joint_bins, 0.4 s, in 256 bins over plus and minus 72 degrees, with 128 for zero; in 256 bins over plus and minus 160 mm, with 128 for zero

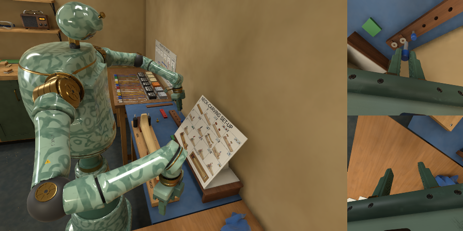R joints 26 68 -25 108 111 -119 100, 380 -428 1079, 0 -1 -100, 56 83 0, 53. L joints 75 52 -90 82 102 -73 16, 532 323 1025, 20 -12 -97, 57 82 1, 16. Torso joints 489. Base. Camera 313 -816 1656, 13 85 -51, 99 -11 8

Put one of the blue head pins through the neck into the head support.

128 128 128 128 128 128 128 123 134 123 125 152 123 124 147 0 128 128 128 128
